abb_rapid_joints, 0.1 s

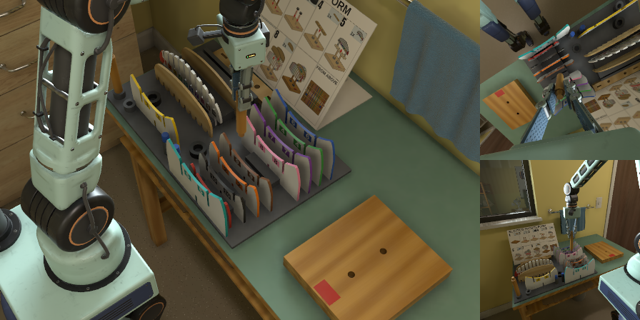R joints -9 14 6 111 -1 55 31, 442 107 279, 0 1 -100, 27 96 1, 20. Torso joints 378. Base. Camera -65 -584 1195, 36 49 -80, 80 -60 -1
MoveAbsJ [-9.2,14.3,5.7,111.1,-1.1,54.8,30.8], vmax, fine, tool0;
g_MoveTo 20.2;
Set_torso [378.4];
Set_base [0.0,0.0,0.0];

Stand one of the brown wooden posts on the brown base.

MoveAbsJ [-4.3,15.3,3.5,110.8,-1.0,54.1,23.7], vmax, fine, tool0;
g_MoveTo 0.1;
